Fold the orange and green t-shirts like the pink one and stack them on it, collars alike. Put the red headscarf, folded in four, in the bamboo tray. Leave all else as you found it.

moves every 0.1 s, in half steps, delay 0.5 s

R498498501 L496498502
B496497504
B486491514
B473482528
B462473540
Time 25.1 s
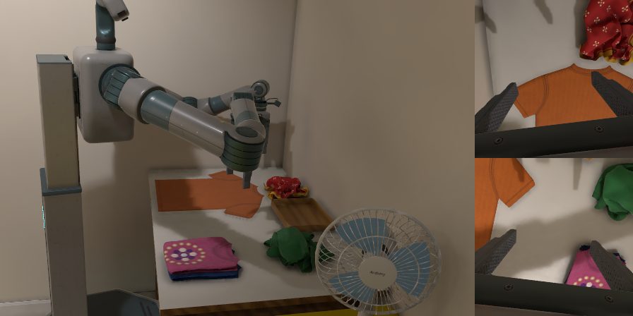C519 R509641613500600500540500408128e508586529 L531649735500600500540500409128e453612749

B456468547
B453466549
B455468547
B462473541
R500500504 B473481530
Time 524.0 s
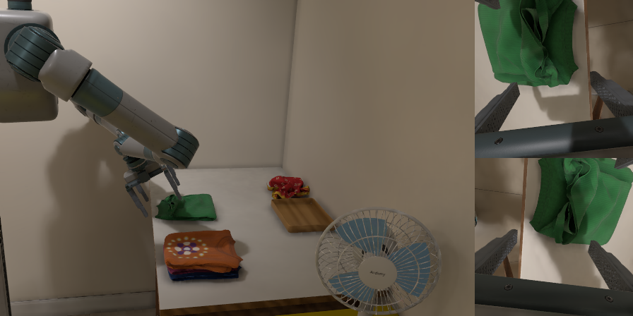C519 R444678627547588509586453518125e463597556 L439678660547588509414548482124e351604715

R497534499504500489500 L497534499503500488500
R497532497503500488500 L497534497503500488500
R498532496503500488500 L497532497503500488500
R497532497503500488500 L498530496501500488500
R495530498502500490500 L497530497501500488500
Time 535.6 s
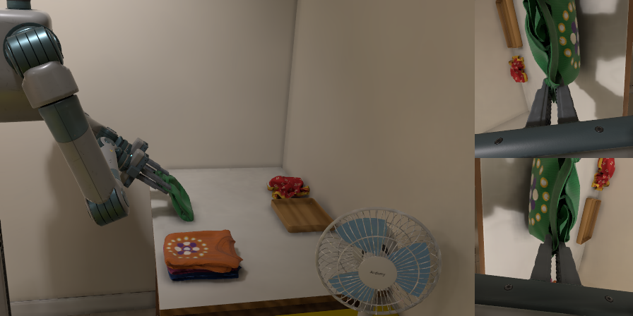C519 R450659628579559517557419512008e419633536 L443659661579559517442581488009e331611711

R533460491497500517500 L533458491497500517500
R533460491498500514500 L533460491497500517500
R535460491496500515500 L533460491497500517500
R535460491497500517500 L533458490497500517500
R535460491497500517500 L533460490497500517500
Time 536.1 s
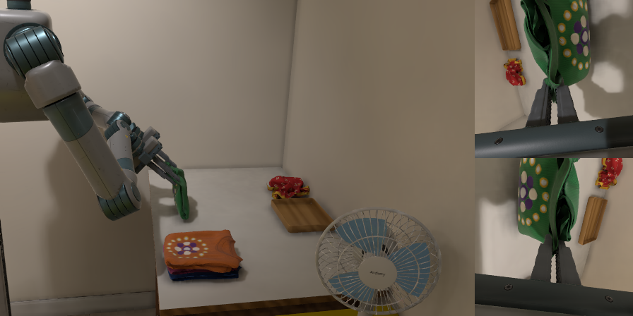C519 R458649627570570515568428515008e428629539 L451649661571569515432572486009e347606714

R531464490498500514500 L533462490496500515500
R527462497499500512500e475510531 L531466490498500514500
R521470493498500510500e418536546 L524472491499500512500
R511484491e415538541
R504494489498502501500e450522521 L503490497
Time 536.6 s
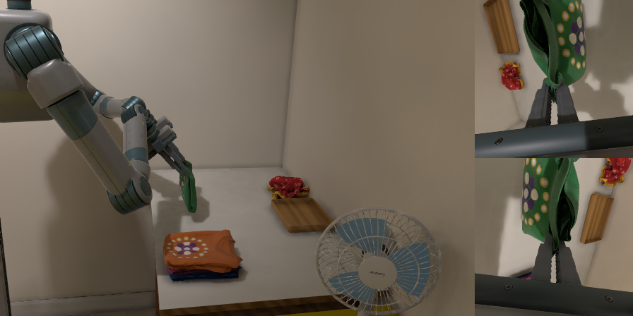C519 R466641626561578513576438517007e434625542 L458641659562578513424563484009e362601714

hold
hold
hold
R499500498
hold
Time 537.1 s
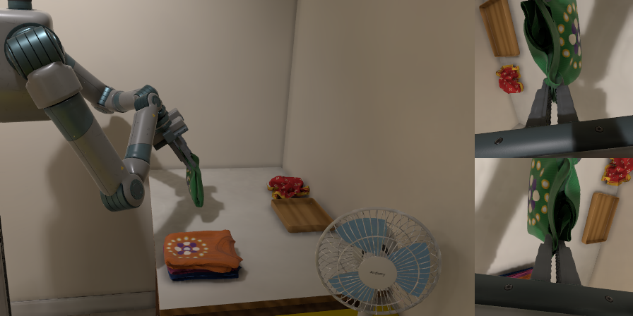C519 R470636625555582512580443518007e425629548 L463636658556582512420557483009e371597712

hold
hold
hold
hold
hold
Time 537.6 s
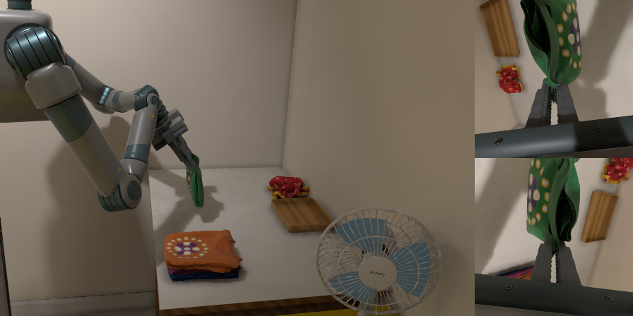C519 R470636625556582512580443517007e424630548 L463636658556582512420557483009e371597712

hold
hold
R509496487 L508496488
R519494478 L519496478
R528494470 L528494470
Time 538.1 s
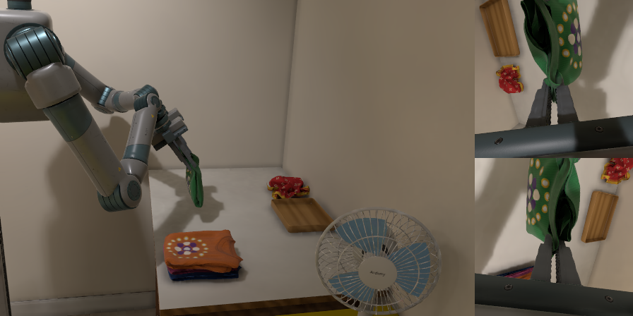C519 R470636625556582512580443517007e424630548 L463636658556582512420557483009e371597712

R530494469 L529492467
R530492469 L528492470
R528492470499500498500 L527492468499500498500
R525492469 L526492471
R526492471501500497500 L528492470
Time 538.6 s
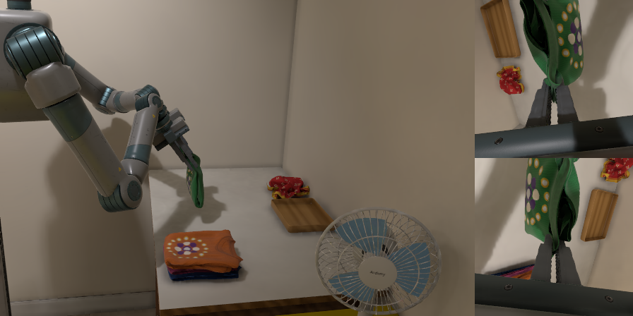C519 R473635622556582512580443517007e426629546 L466635655556582512420557483009e374598710

R528492470 L528492470
R526494471 L526492471502500499500
R519494478 L517494479
hold
hold
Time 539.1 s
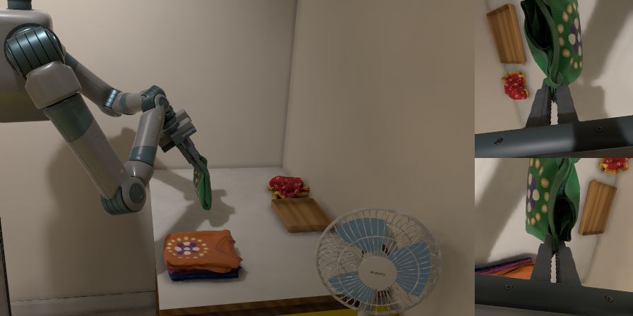C519 R479634616557582512580442517007e429629540 L472634649557582512420558483009e381598704

L497498499
hold
hold
hold
hold
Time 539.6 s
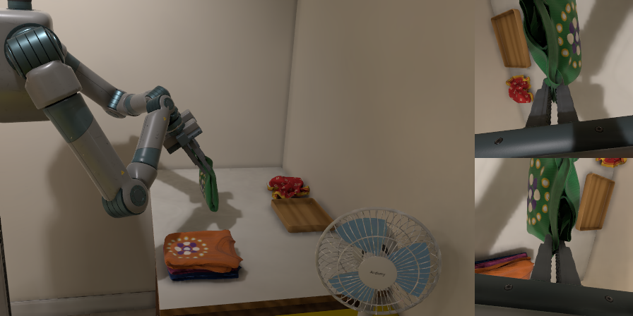C519 R483633612557581512580442517007e431628536 L476633645557581513420558483009e386598701

Re507496497
Re534482482
Re563464469
Re583450460
Re586442463
Re585436466
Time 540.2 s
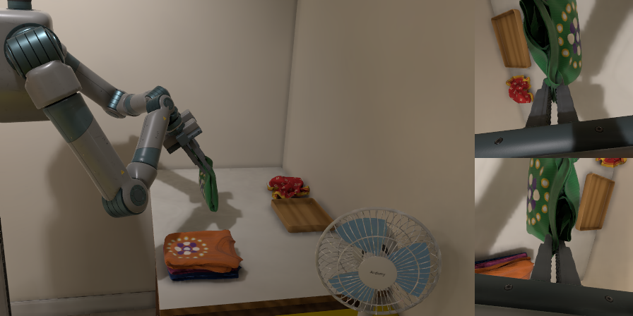C519 R483633612557581512580442517007e431628536 L476633645557581512420558483009e386598701

R497498499e583432471
Re581428474
Re579424480
Re574420484
Re571418487
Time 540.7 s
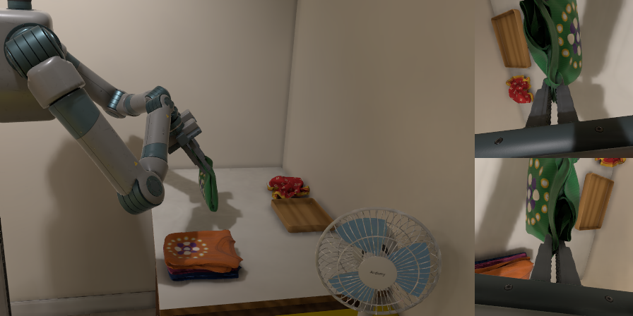C519 R483633612558581512579441517007e446618529 L476634645557581513420558483009e386598701

Re567416494
Re563412498
Re560410501
Re555408506
Re551406512
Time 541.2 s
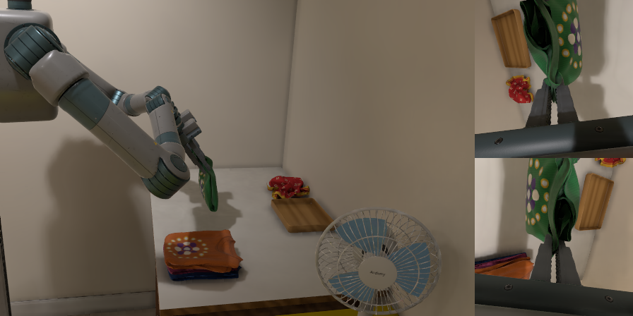C519 R483633612558581512579441517007e463602525 L476633645557581513420558483009e386598701

Re547404516
Re543402522
Re538402526
Re534400531
Re526416528
